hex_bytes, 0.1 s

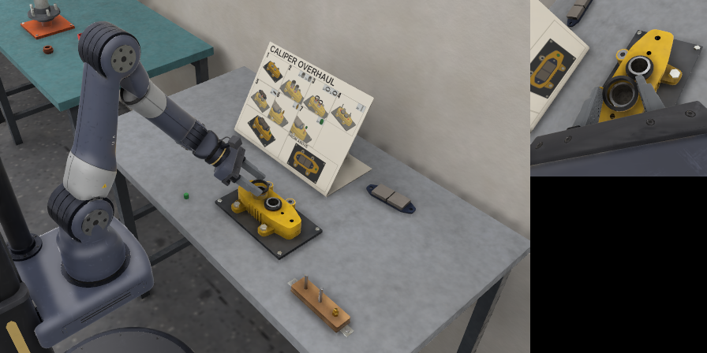R -17 953 1103, 75 65 -10, -14 1 -99, 51. Base. Camera 1043, 0 64 76, 100 0 0

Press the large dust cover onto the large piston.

7EB806815800800800A66800800800
